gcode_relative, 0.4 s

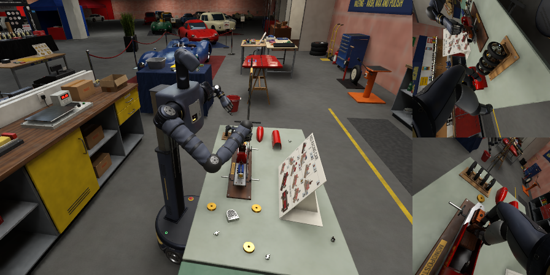R 380 125 118, -1 1 -100, -26 97 1, 0, tips 16 36 124, 16 56 125, 6 45 63, -10 43 56, -22 42 51. L 145 535 148, 50 30 -81, -50 87 1, 44, tips 15 -6 125, 15 -87 126, 6 -43 74, -10 -40 66, -21 -40 59. Base. Camera 728 -1092 892, -39 78 -49, 90 43 -3

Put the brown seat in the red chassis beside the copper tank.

T1 G91 G1 X0.2 Y-0.2 Z-4.6
T1 M100 (thumb) -1.3 -8.0 3.1
T1 M100 (index) -1.1 6.2 3.7
T2 G91 G1 X0.0 Y0.0 Z0.0 A0.0 B0.0 C0.0 S43.9
